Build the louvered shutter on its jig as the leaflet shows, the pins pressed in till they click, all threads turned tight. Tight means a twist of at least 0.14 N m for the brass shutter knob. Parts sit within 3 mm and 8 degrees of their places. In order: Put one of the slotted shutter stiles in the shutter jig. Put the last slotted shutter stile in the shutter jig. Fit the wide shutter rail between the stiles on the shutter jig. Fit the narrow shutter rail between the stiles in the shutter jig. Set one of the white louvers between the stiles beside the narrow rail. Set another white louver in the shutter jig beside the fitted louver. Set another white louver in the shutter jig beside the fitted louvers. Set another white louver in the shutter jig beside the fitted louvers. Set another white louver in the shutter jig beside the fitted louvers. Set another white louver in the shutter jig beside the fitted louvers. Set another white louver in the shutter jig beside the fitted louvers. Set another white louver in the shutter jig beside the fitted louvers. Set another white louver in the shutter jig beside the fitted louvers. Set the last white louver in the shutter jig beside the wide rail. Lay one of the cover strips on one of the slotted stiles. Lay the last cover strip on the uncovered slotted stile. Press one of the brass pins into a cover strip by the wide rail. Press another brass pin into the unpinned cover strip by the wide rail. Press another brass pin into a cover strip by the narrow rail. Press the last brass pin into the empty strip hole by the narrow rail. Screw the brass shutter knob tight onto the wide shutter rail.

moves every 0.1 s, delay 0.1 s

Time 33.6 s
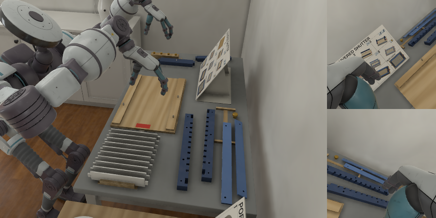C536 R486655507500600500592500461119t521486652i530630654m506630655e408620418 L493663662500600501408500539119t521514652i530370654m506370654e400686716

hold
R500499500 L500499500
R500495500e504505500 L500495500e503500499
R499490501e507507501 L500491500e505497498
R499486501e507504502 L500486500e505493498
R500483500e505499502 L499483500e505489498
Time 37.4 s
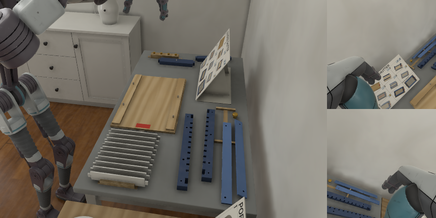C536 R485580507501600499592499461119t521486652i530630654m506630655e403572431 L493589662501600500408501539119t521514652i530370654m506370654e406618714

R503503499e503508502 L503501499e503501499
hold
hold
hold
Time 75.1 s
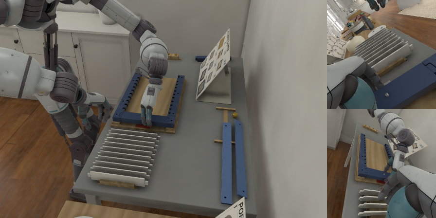C536 R433682485499600499562501579049t522523653i530593655m506593654e322577446 L485718537499600500518500598049t521477653i529408654m505408654e474664673

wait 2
L500502500t501471493i500519496m501510498
Lt500490498i500507499m500503499
Lt500501500i500499500m500499500
hold
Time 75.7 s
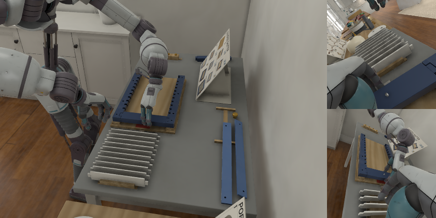C536 R433682485499600499562501579049t522523653i530593655m506593654e322577446 L485718537499600500518500598050t521478653i529408654m505407654e474664673

Li500499500m500499500
Lt501500500
Lt500502500i500497500m500497500
Lt500507500i500493500m500493500
Lt500507500i500492500m500493500
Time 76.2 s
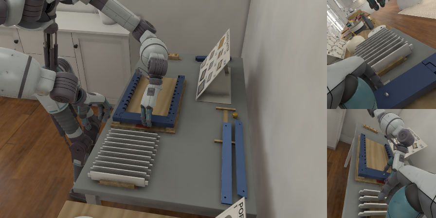C536 R433682485499600500562501579049t522523653i530593655m506593654e322577446 L485718538499600500518500598054t522480653i529405654m505405654e474664673

Lt500504500i500496500m501496500
L500498500t501500500m501500500
L500487500t500499500i501501500
L501473502t500499500
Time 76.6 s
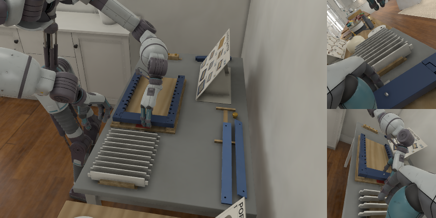C536 R433682485499600500562501579049t522523653i530593655m506593654e322577446 L485718538499600500518500598067t521486653i529399654m506399654e474664673

L503460510
L506454520
L510458537
L514467551e504479546
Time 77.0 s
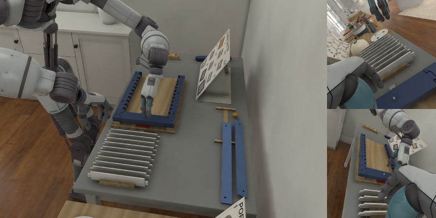C536 R433682484499600500562501579049t522523653i530593655m506593654e322577446 L486703541499600500518500598065t522485653i530399654m506400654e478659677

L517479561500499501500e498481555
L518486564
L518494565501498501500
L518497565
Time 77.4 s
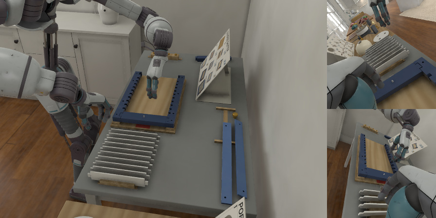C536 R433682485499600500562501579049t522523653i530593655m506593654e322577446 L492693564499600500517501598065t522485653i530399654m506400654e477652698

L518500566501498500500
L518501566500498500500
L518501566500498501500
L518500565500498501500e476479547
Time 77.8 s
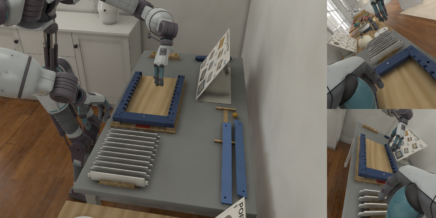C536 R433682485499600500562501579049t522523653i530593655m506593654e322577446 L500692591500600500515500599065t522485653i530399654m506400654e469646721

L518501565501498500500e476477544
L519500565501498500500
L518501565501497500500
L518500565
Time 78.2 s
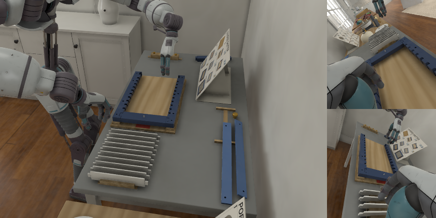C536 R433682485499600500562501579049t522523653i530593655m506593654e322577446 L508692618500600499512501599065t522485653i530399654m506400654e459638740

L518500565501498500500
L518500565500498500500
L518501565500498500500e477478525
L518501565501498500500e480478522
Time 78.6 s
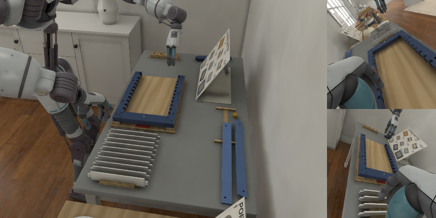C536 R433682485499600500562501579049t522523653i530593655m506593654e322577446 L515692645500600499509501600065t522485653i530399654m506400654e448630753

L518500565501497500500
L517502564
L519500565501498500500
L520500564501498500500
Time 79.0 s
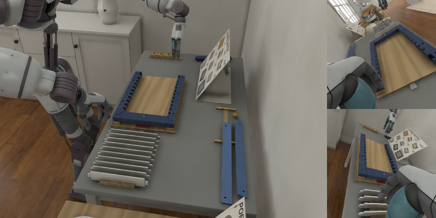C536 R433682485499600500562501579049t522523653i530593655m506593654e322577446 L522692668500600499506501600065t522485653i530399654m506400654e439622762

L522501563501497500500e493489507
L525501562
L531500559501498499500
L536500553501498500500
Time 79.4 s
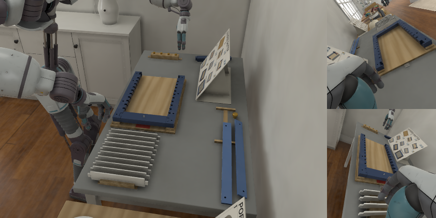C536 R433682485499600500562501579049t522523653i530593655m506593654e322577446 L532692697500600499503501600065t522485653i530399654m506400654e436618765

L544500539
L552502522501499500500
L556510502e547515462
L555519490502499499500
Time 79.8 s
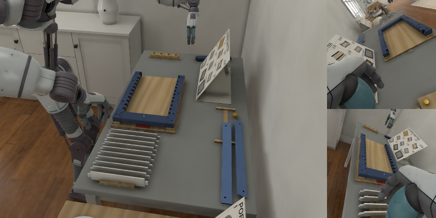C536 R433682485499600499562501579049t522523653i530593655m506593655e322577446 L546691714500600498501502600065t522485653i530399654m506400654e446623757

L543533487
L528545490
L514545494
L505535497
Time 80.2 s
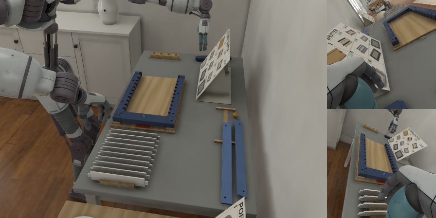C536 R433682484499600499562501579049t522523653i530593655m506593654e323577446 L566701712500600498500502600065t521485653i530399654m506400654e463631740

L501519499
L500508499
hold
hold
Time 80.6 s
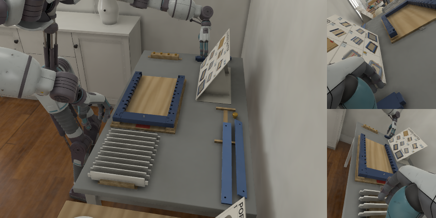C536 R433682485499600499562501579049t522523653i530593655m506593654e322577446 L568714711501600499500501600065t521485653i530399654m506400654e465635735

hold
hold
L499503500501499500500t500496500i500504500m500503500
L499507499t500495500i500505500m500505500
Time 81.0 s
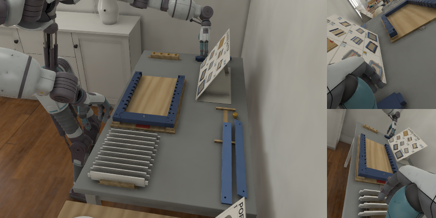C536 R433682485499600500562501579049t522523653i530593655m506593654e322577446 L568714711501600499500501600065t521485653i530399654m506400654e465635735

L499512499t500495500i500505500
L500515500t500496500i500504500m500504500
L500516500m500501500
L500514500t501486498i500509499m500504499e504502494
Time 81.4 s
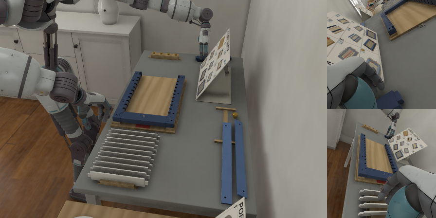C536 R433682485499600499562501579049t522523653i530593655m506593654e322577446 L568718711501600500499500600055t522480653i530405655m506405654e466636734

L499510500t500499500i500501500m500501500
L500506500t500492499i500506499m500504500
Lt499505501i500496501m500499501
L500501500
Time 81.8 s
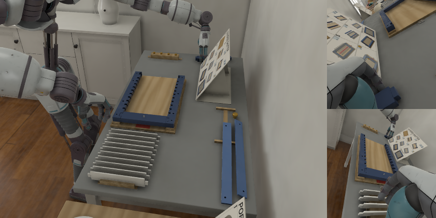C536 R433682485499600499562501579049t522523653i530593655m506593654e322577446 L568722711501600500499500600045t522474653i530410654m506408654e466637732

hold
Li500499500
Lt500497500i500503500m500502500
Lt500494500i500506500m500505500
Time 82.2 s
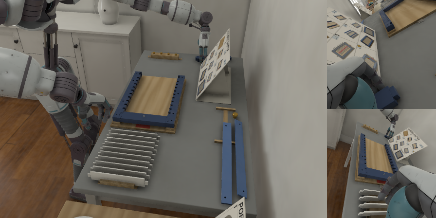C536 R433682485499600499562501579049t522523653i530593655m506593654e322577446 L568723711501600500499500600050t521477653i530407655m506407654e466637732

Li500506500
Lt500495500i500506500m500505500
Lt500496500i500506500m500505500
Lt500501500i500501500m500505500
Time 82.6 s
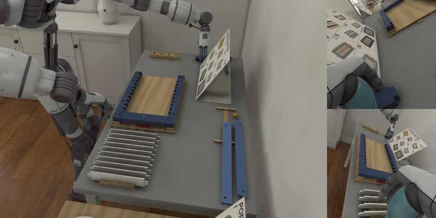C536 R433682485499600500562501579049t522523653i530593655m506593654e322577446 L568723711501600500499500600038t521471654i530413655m506412655e466637732

Lt500498499i500503499m500500499
Lt501484496i499510497m500503498
Lt503470491i499519494m500507497
Lt504462487i499525492m500512496
L500497500
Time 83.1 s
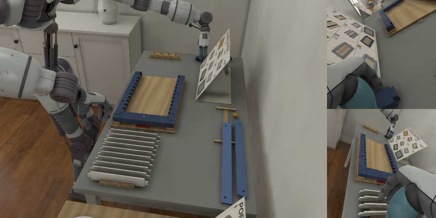C536 R433682485499600500562501579049t522523653i530593655m506593654e322577446 L568723711501600500499500600034t521469653i530415654m506414654e466637732

L500485500t504464488
L500469500
L498452501
L494442502e487476527
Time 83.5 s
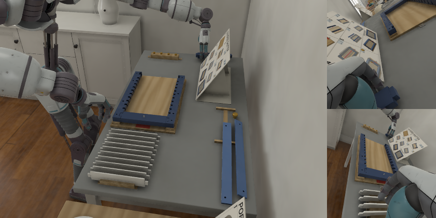C536 R433682485499600500562501579049t522523653i530593655m506593654e322577446 L568714711501600501499499600034t521469653i529415654m506415654e465635735

L485438504e480473533
L476441506e473474536
L462457510499500501500e463479540
L451474511e455481542
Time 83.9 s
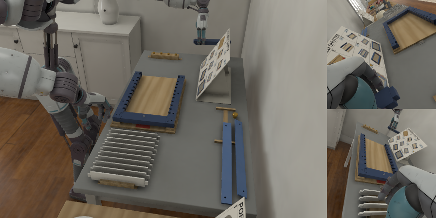C536 R433682485499600500562501579049t522523653i530593655m506593654e322577446 L561690712501600501499499600034t521469653i529415654m506415654e457625748

L442490502e450481540
L440494489e451478535
L441498474498501500500e458479528
L444501463498502501500e467481521
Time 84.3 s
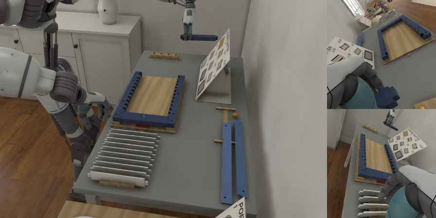C536 R433682485500600499562501579049t522523653i530593655m506593654e322577446 L541686713501600501499499600034t521469653i529415654m506415654e438616764

L449501454499504501500
L454499451499504500500
L455501449499505500500
L457500448499505500500
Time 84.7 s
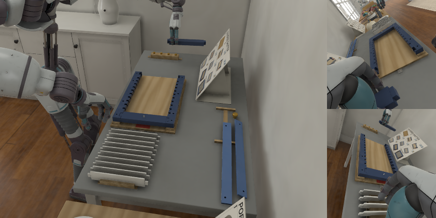C536 R433682485499600500562501579049t522523653i530593655m506593654e322577446 L517686693501600502504498600034t521469653i529415654m506414654e427610771

L458500447499505501500
L459500446499505501500
L459503446499505500500
L460506446499504500500
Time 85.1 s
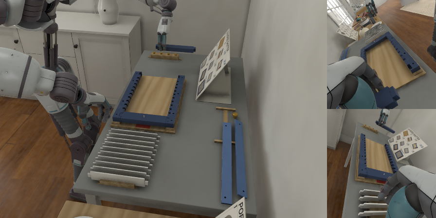C536 R433682485499600499562501579049t522523653i530593655m506593654e322577446 L499686672501600502511498599034t521469653i529415654m506415654e426610771

L461512447499504500500e511516492
L462519450499504500500
L467531457499504500500
L474541465499503500500
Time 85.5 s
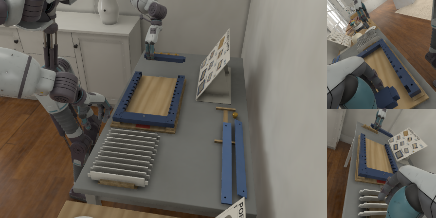C536 R433682485499600499562501579049t522523653i530593655m506593654e322577446 L484693651501600502516498599034t521469653i529415654m506414654e430617768

L484542479
L492535491
L498520499
hold
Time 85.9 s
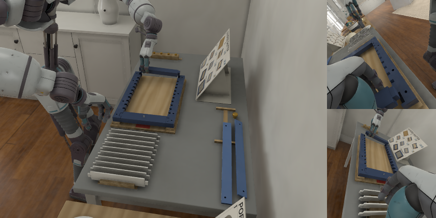C536 R433682485499600499562501579049t522523653i530593655m506593654e322577446 L478709644501600501518498598034t521469653i529415654m506414654e433628763

hold
hold
L500502500499500498500
L500503500498500496500
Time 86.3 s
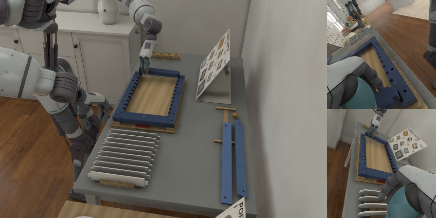C536 R433682485499600499562501579049t522523653i530593655m506593654e322577446 L478709644501600501518499598034t521469653i529415654m506414654e433629763

L500504500498499494500
L500503500499499494500
L499504499499499496500
L499505500499500497500
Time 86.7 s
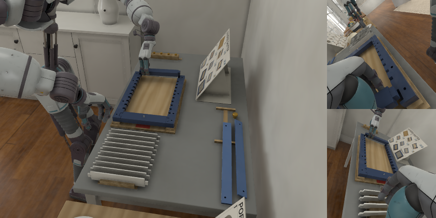C536 R433682485499600500562501579049t522523653i530593655m506593654e322577446 L478711643508600499517500598034t521469653i529415654m506414654e431629764

L498506500500500499500
L498505501
L499505500500500502500
L500506500500500504500
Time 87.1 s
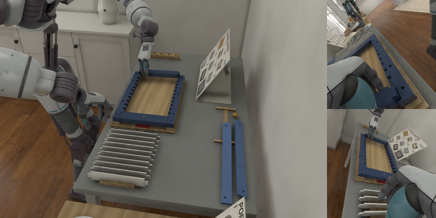C536 R433682485499600500562501579049t522523653i530593655m506593654e322577446 L477713643509600499517500598034t521469653i529415654m506414654e430629764

hold
hold
L500500499
hold
hold
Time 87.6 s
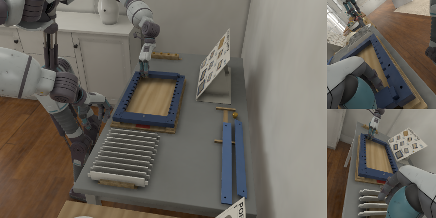C536 R433682485499600499562501579049t522523653i530593655m506593654e322577446 L477715643505600499517500599034t521469653i529415654m506415654e431630763

hold
L500504500500500500500
L500509500501500501500
L500510500
L501507500500500500500
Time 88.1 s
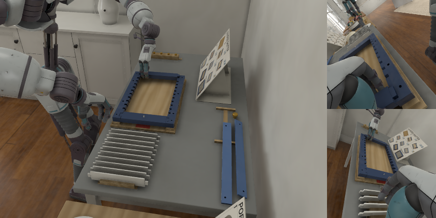C536 R433682485499600499562501579049t522523653i530593655m506593654e322577446 L477716643505600499517500599034t521469653i529415654m506415654e431631763

hold
L500501500
hold
hold
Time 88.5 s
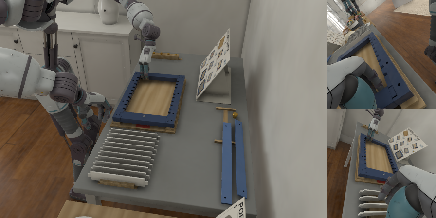C536 R433682485499600499562501579049t522523653i530593655m506593654e322577446 L477718643504600499517500599034t521469653i529415654m506415654e431632762

R513507509500498500500t500501500i500498500m500498500 Lt503473492i500519495m500508497
R526515519500494500500t500505500i500495500m500495500 Lt501491498i500506499m500503499
R538522528499488501500t500508500i500492500m500492500 Lt500501500i500499500m500499500
R543525531498482501500t500511500i500490500m500490500
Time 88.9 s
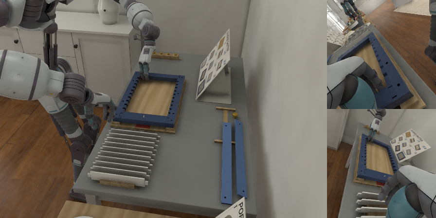C536 R440686490499600499557501582044t522525653i530589655m506590655e329580443 L477718643504600499517500599035t520470653i529415655m506414654e431632762

R545527534497478501500t500510500i500489500m500489500 L501500500i500499500m500499500
R545528534497478501500t499510500m500489500 Lt500500499i500499500m500499500
R541529533497480501500t499508500i500495500m500495500 Lt500502500i500497500m500497500
R537529529498483500500t500503500i500496500m500496500e562530504 L500497500t500507500i500493500m500494500
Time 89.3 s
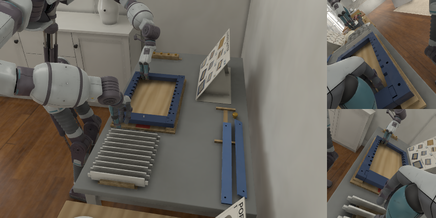C536 R456696501498600496534504594022t522536653i530578655m506578655e358595438 L477718643504600500517500599039t521472653i529413655m506413654e431632762

R526527520499489499500i500499500m500499500e546521506 L500487500t501507500i500495499
R516523512t501507498i500494498m500496499 L500475502t501504500i500497500
R505515505499499500500t500501500i500499500m500499500 L498463508500498500500t501500500
Rt500504499i500497499m500498499 L497456517500495501500
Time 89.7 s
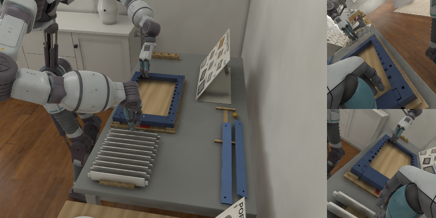C536 R468708510498600494517506598010t522543652i530573654m506574654e378606440 L478711644505600499517500599051t521478653i529407654m506407654e431630763

Rt501511497i499492498m500496499 L496455532500491501500
Rt500499500i500501500m500501500 L496461546500487502500
Rt499496501 L495469556500485502500
L495475560500484502500
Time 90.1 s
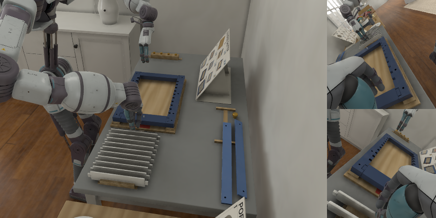C536 R468709510498600493517507598004t522547651i530570653m506572654e379606440 L476694658503600500503500600050t521477653i529407655m506407654e422612773

L495480562500483501500
Rt500499501 L495483563500483501500e455430509
L494486562500485501500e459437503
L495486560500488501500e462449499
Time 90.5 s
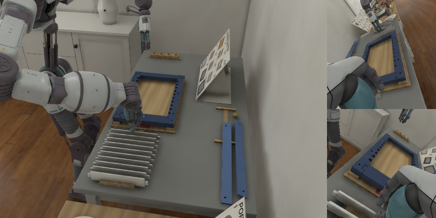C536 R468709510498600493517507598012t521541653i530574654m506574654e379606440 L474685683502600500479500598050t522477653i529407655m506407654e404582780

L495489551500492501500
L497491538500496501500
L499495521
hold
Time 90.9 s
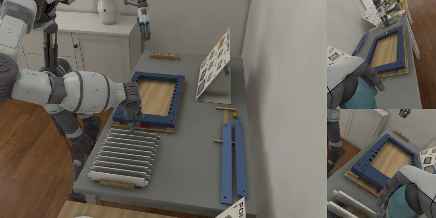C536 R468709510499600493517507598012t521542653i530574654m506574654e379606440 L472681702501600500470501595050t522477653i529407655m506407654e390565779

hold
hold
hold
hold
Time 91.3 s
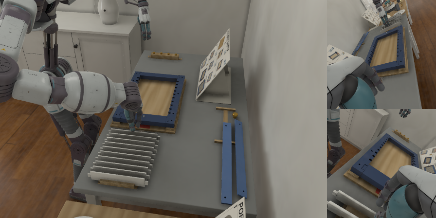C536 R468709510498600493517507598012t521542653i530574654m506574654e379606440 L472681703501600500470500595050t522477653i529407655m506407654e390565779

L499500500
hold
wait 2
R500504501501501499500
R499508502
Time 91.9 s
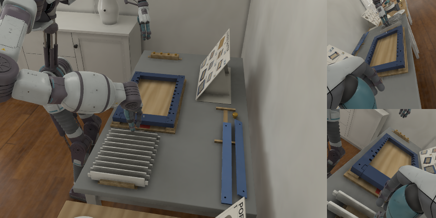C536 R468709510498600493517507598012t521542653i530574654m506574654e379606440 L472681703501600500470500595050t522477653i529407655m506407654e390564779

R499511502
R500513501
R501513500
R500512500
